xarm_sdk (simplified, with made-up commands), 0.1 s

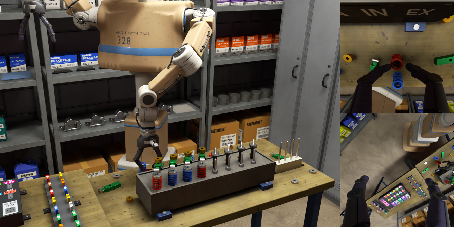R 312 -357 1362, 0 0 -100, 0 100 0, 126, tips 0 -74 146, 0 74 147. L 363 125 866, 0 0 -100, 67 -75 0, 33, tips 0 28 145, 0 -22 145. Base. Camera 1574 528 1582, -91 -23 -35, -25 97 0
right.set_servo_cartesian([311.6, -356.6, 1361.9, 179.9, -0.1, 179.9])
right.set_gripper_position(850)
right.move_thumb(0.0, -74.4, 146.1)
right.move_index(0.0, 73.6, 146.7)
left.set_servo_cartesian([363.3, 124.8, 865.8, 179.9, 0.0, 41.7])
left.set_gripper_position(221)
left.move_thumb(0.0, 27.7, 145.2)
left.move_index(0.0, -21.8, 144.9)
base.move(0.0, 0.0, 0.0)

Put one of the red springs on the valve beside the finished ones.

right.set_servo_cartesian([311.5, -356.8, 1361.9, 179.9, -0.1, 179.9])
left.set_servo_cartesian([362.1, 125.4, 850.6, 179.8, -0.1, 41.7])
left.set_gripper_position(298)
left.move_thumb(0.0, 30.6, 145.8)
left.move_index(0.0, -30.0, 146.2)
base.move(0.1, -0.1, 0.0)
